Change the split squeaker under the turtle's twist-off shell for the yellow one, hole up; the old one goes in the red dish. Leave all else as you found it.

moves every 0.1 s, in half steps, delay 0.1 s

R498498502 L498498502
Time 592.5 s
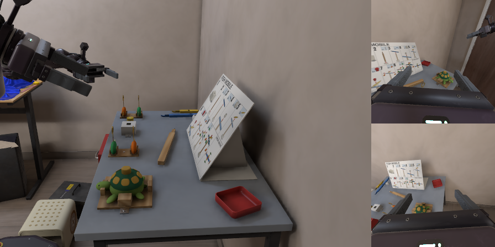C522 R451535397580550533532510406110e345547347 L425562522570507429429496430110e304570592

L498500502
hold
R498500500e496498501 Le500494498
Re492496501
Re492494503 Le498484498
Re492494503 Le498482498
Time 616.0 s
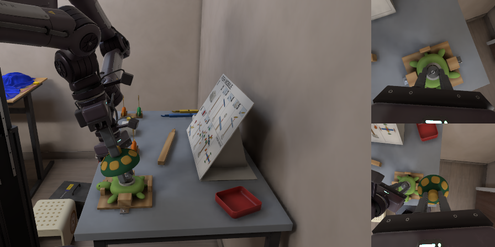C522 R460580408531595502526494404025e406501340 L459619441534593488466500406030e434537533

L498470500
L502460500
L508456501
L535456497498502498500
L564460493497504495500
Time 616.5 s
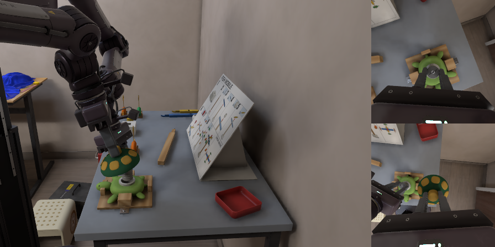C522 R460580408531595502526494404025e406501340 L460611441534593487466500406030e432537535

L586468488497506494500
L599480485497506490500e521498479
L603488484495506489500
R498498502 L603492488493506489500
L603496488493506489500
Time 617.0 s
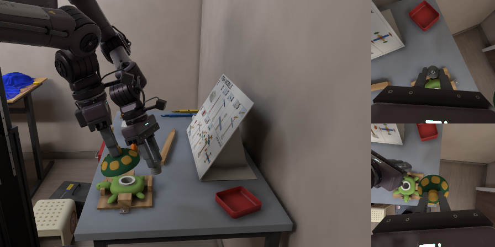C522 R460580408531595502526494404025e406501340 L486604437540590482460499408030e438536529

L601500487495506489500
L603502486495508489500
L603506486495508489500
L601510487495506489500e535486454
L599512487495506489500e531486448
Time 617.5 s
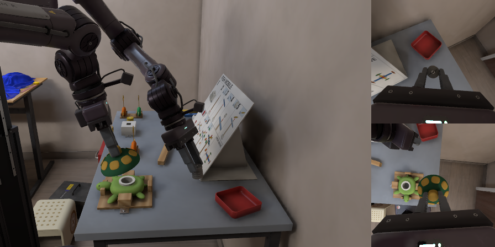C522 R460580408531595502526494404025e406501340 L515605433547585476454500411030e449531520

L590516488495508489500e530484444
L580520489495506489500
L555522493497504494500
L529520498499502496500
L510512501
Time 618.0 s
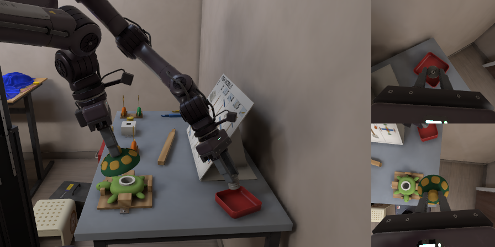C522 R460580408531595502526494404025e406500340 L536610429551580470450500413030e454528508

hold
hold
hold
L498510500
L500522498498500500500
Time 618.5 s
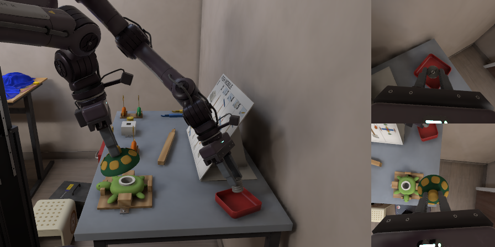C522 R460580408531595502526494404025e406500340 L537613430552580470450500413030e454528505

L500530500
L500534502
L498530502
L498520502500500500520
L498510502
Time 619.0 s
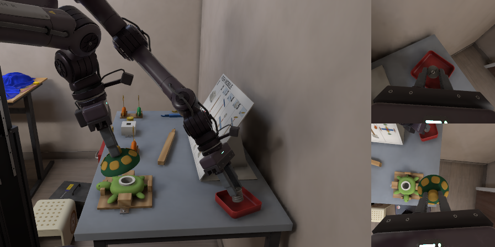C522 R460580408531595502526494404025e406500340 L538621429552580469450500414030e454528497

hold
hold
hold
L495496503
hold
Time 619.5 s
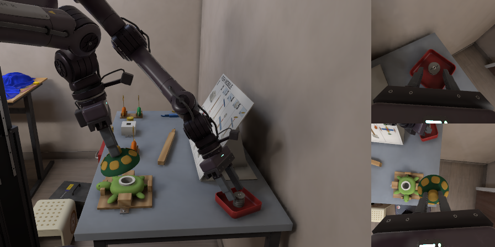C522 R460580408531595502526494404025e406500340 L538622429552580469450500413050e454528497

hold
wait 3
L496496501
hold
L495496503
hold
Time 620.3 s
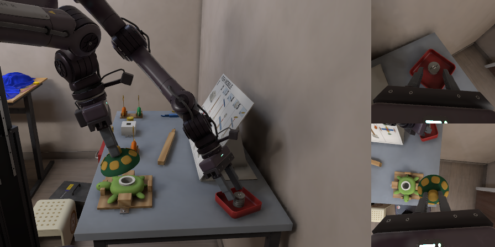C522 R460580408531595502526494404025e406500340 L538622429552580469450500413050e453528497

hold
L498480502
L493460505
L480442515
L460432527
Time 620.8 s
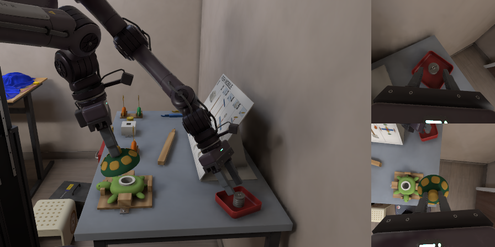C522 R460580407531595502526494404025e406500340 L536615430552580470450500413050e454528507

L440436542500494502500
L426446553499484504500e466512588
L417458559499480506500e457512581
L417466563499478508503
L416474567499476508500
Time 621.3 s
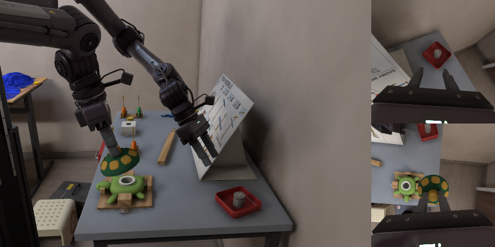C522 R460580408531595502526494404025e406501340 L516601445553582476462497407050e444530533

L418480570499476508500
L417484573499476508500
L419486576499476508500
L421488578501478508500
L422490580501478506500e451474560
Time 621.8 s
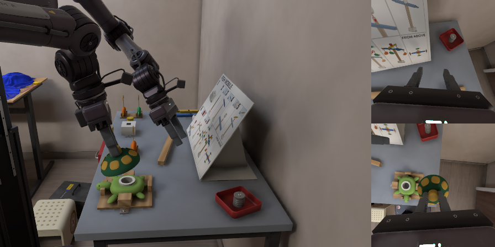C522 R460580408531595502526494404025e406501340 L497596463551585486482494402053e434527549

L424494584499476506500e453464560
L426496587499478508500
L430496587501478508500
L432498588501478506503
L435500590499478506500
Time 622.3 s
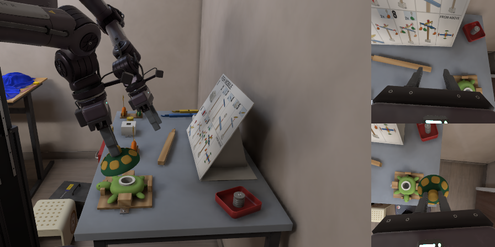C522 R460580408531595502526494404025e406501340 L475594489547588497505494400053e422511569

L437500592499478508500
L439502595499478508500
L441504595501478506504
L443506595501478506500
L446506598499478506500
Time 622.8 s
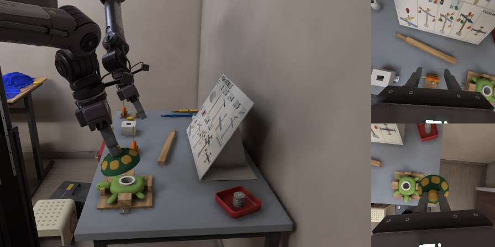C522 R460580408531595502526494404025e406501340 L460595515541591505526494404057e425484578

L450508600499478506500
L452508598501478506500
L456510601501478508500
L458512601499476508503
L460516603499476506500
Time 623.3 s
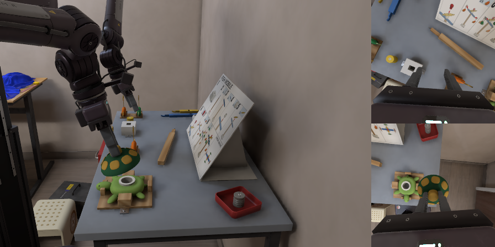C522 R460580408531595502526494404025e406501340 L448598543533594512547495412057e432465576

L462518604501478506500
L466522602501476508500
L470528599499476508500
L473534593499476508500
L477540582499478506500
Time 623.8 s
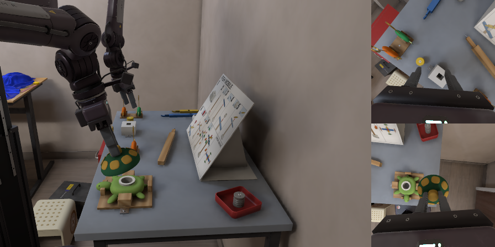C522 R460580408531595502526494404025e406501340 L441604569524596517564498423060e433463575

L483538554501488504500
L490530527502496502500
L497516508
L498504500
hold
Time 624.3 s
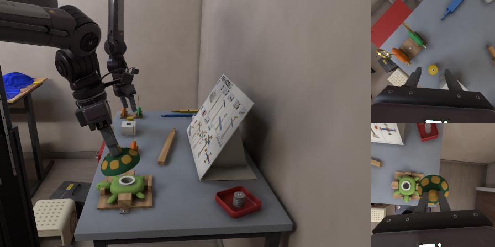C522 R460580408531595502526494404025e406501340 L438613580520596519570500429060e430470577

hold
hold
hold
L498500498
L499500496
hold
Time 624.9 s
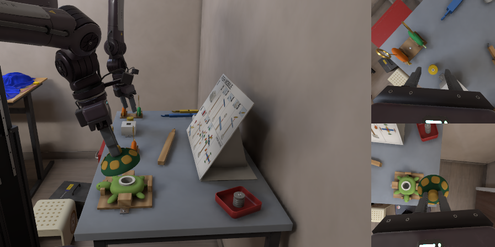C522 R460580408531595502526494404025e406501340 L438613579520596519570500429060e429470577

hold
hold
L496510497500500500495
L497524495500500500488
L497536495
L498542498
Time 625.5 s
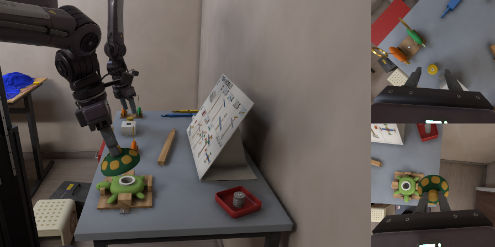C522 R460580408531595502526494404025e406501340 L438617579519596519570500429048e427475578

L498538498
L498526498
hold
L498500500
L498498500500500500460
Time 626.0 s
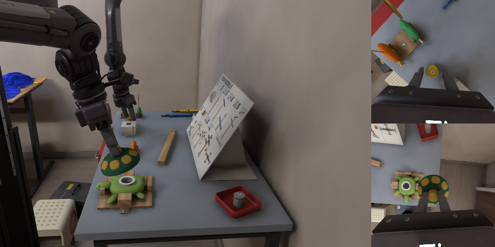C522 R460580408531595502526494404025e406501340 L438624578519596519570500429048e423482579

L496498499500500500460
L498498500500500498460
L498498500500500498460
L496498499500500500468
hold
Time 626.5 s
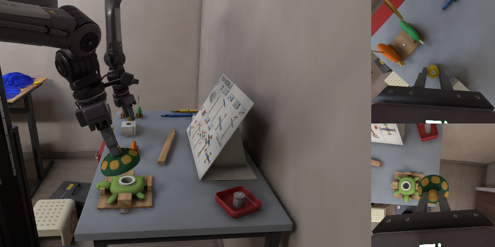C522 R460580408531595502526494404025e406501340 L438624579520596519570500429030e423482579

hold
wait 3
L500482498
L501462494
L500438482
L503422466
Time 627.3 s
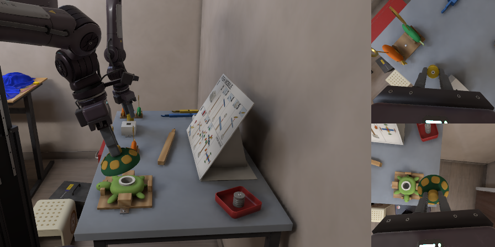C522 R460580408531595502526494404025e406501340 L438619578520596519570500429030e426478578

L508420445500508500500
L510428425500516500500
L514438411500522500500
L515450403498524500500
L514458399498524500500
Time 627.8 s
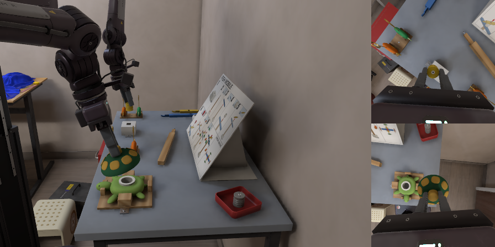C522 R460580408531595502526494404025e406501340 L441599559522596517560500420030e434460574

L516466397500526498500
L516472395500526498500
L515478393500524500500
L515482393500524500500
L515484393500524500500
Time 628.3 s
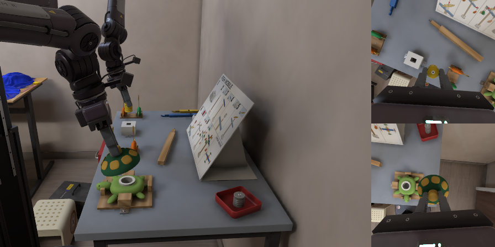C522 R460580408531595502526494404025e406501340 L445591531525596511540500408030e433463575

L515488393498524500500
L515492393500524500500
L515496393500524500500
L514498395500524500500
L514502401502522500500
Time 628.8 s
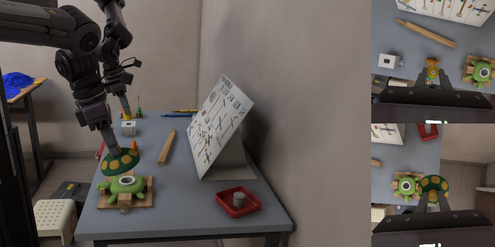C522 R460580408531595502526494404025e406501340 L451589498527596503515499401030e421506572

L510504409502520500500
L507504418500518500500e549576420
L504504442500514500500e598506449
L505504462500510502500e602478465
L502506468500508502500e579480466
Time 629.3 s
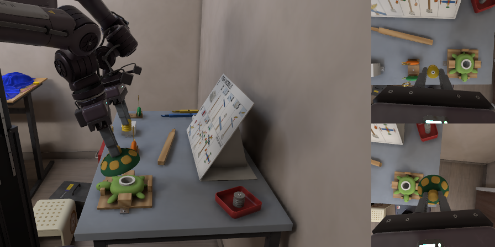C522 R460580408531595502526494404025e406500340 L453590480528596500501500400030e431523555

L502504468500510500500e559486464
L503504462500510500500e552492461
L506510438500514500500e555500441
L510516411500522500500e564500418
L514526397500526500500e565494410
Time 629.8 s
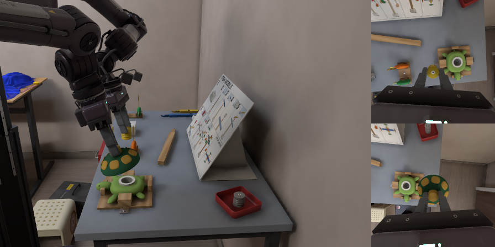C522 R460580408531595502526494404025e406500340 L455593464527596496487500401030e452520538

L514534399500528502500e546498417
L512544411498526500500e521506436
L508552426498522500500e502516454
L502548454498514500500e496514473
L499538480
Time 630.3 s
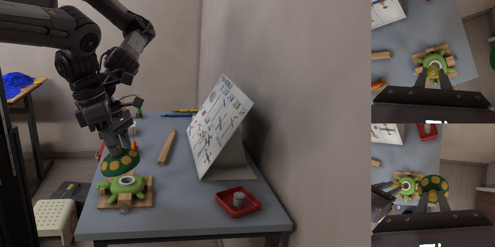C522 R460580408531595502526494404025e406501340 L459605442526596492467501406030e458522523

L499522496
hold
hold
hold
hold
hold
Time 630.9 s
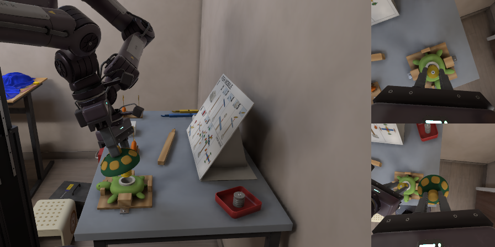C522 R460580408531595502526494404025e406500340 L459609441526596491466500406030e457523521

hold
L497500504
hold
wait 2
L500508502500502500500
L500516502
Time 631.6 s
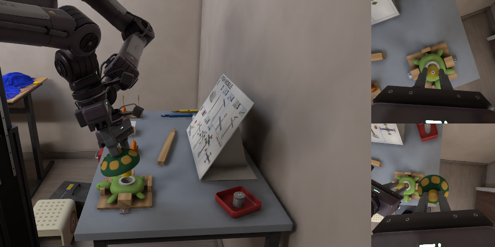C522 R460580408531595502526494404025e406500340 L459609441526596491466500406030e457523522

L500520502
L500522502
L498524502
L498522502
L498520502
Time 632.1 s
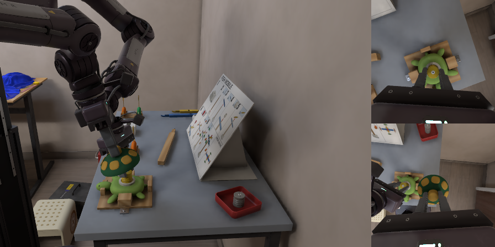C522 R460580408531595502526494404025e406500340 L459616441525596491465500406030e457523521

L500516502500500500518
L498510502
hold
hold
hold
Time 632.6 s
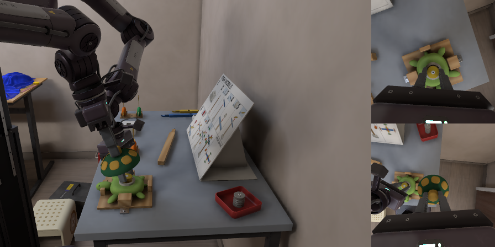C522 R460580408531595502526494404025e406500340 L459619442525596491465500406037e457524520

hold
hold
hold
L500482502
R498498502500498500500 L499460504
R497500508496490501500 L498434512
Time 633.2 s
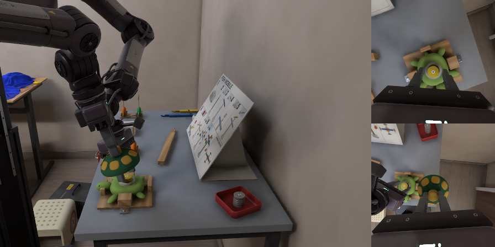C522 R460580408531595502526494404025e406500340 L459616442525596491465500406048e457523521

R498504516492478503500 L501418524500496498503
R496510526487460506500 L505416549501490496500
R497514534485446510500 L508422572499486496506
R497518540483436510500 L510436588499484494500
R496518544483430510500 L513452599501484494509
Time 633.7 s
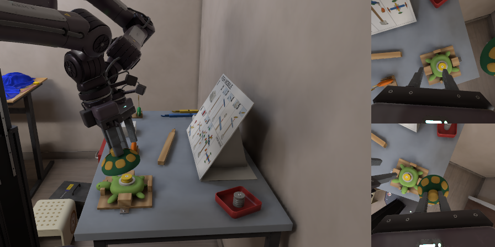C522 R460584415523597502563486424025e415501347 L461594456530595492474500403054e456518536

R496520544482428512500 L512466605501482494500
R496522542484428512500 L512474607499484494500
R494524542488426511500 L511480609499486496500
R494526542490426511500 L509486608501486496503
R496528542491426509500 L508492602501488496500
